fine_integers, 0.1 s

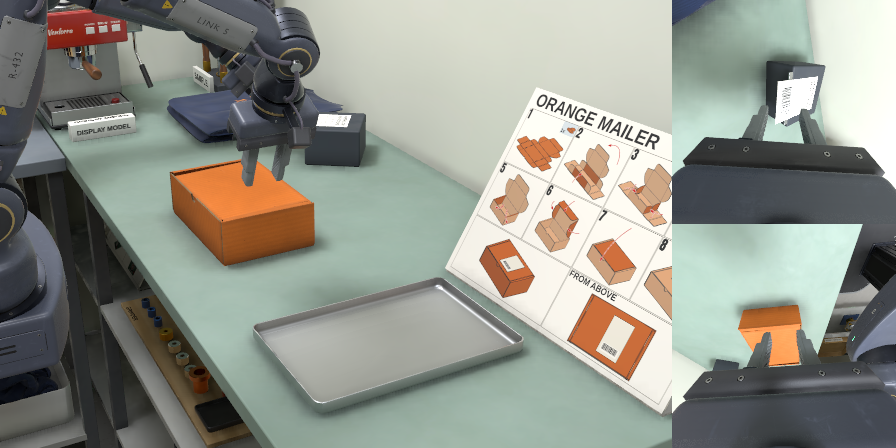R 447 -192 171, -1 42 -91, -100 -1 0, 35. L 697 298 108, 58 -40 -71, 59 -41 70, 45. Base. Camera 4 -1289 625, 41 81 -41, 89 -45 0
44674,-19176,17120,-19953,19713,4446,3518,69735,29844,10817,21391,11231,4597,4479,0,0,0

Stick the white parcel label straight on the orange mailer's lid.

44667,-19178,17123,-19949,19706,4452,3458,71086,28886,9168,21382,11240,4626,4479,4,10,3
